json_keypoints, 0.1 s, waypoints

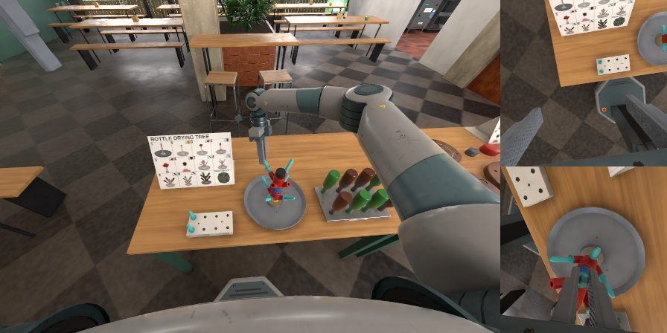R 626 -97 259, -32 -10 -94, 86 -45 -25, 14. L 447 359 723, 0 0 -100, 0 -100 0, 128. Base. Camera 133 -4 818, 64 -5 -77, -7 -100 0
{"right": {"points": [665.0, -84.9, 372.2, 611.8, -90.0, 263.4, 640.8, -105.0, 255.2]}, "left": {"points": [447.6, 359.6, 842.9, 447.5, 285.3, 723.0, 447.3, 433.3, 722.7]}, "base": [0.0, 0.0, 0.000]}

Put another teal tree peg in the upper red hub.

{"right": {"points": [653.7, -95.5, 355.1, 606.7, -103.4, 244.5, 624.0, -112.2, 239.6]}, "left": {"points": [447.5, 359.8, 842.7, 447.5, 285.7, 722.8, 447.3, 433.7, 722.7]}, "base": [0.0, 0.1, 0.000]}
